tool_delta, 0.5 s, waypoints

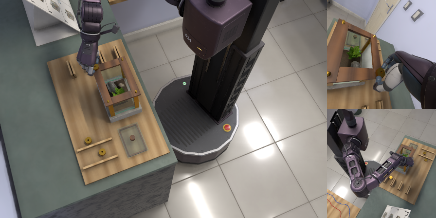R -216 1040 631, 0 100 0, -23 0 -97, 14, tips 14 19 91, 14 56 92, 5 37 62, -8 34 55, -17 32 50. Base. Camera 2066, 2 91 42, 100 -2 0

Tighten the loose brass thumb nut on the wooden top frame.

R500501500500500500486t501511496i503484494m500500498r500500498l500501499 B500500500
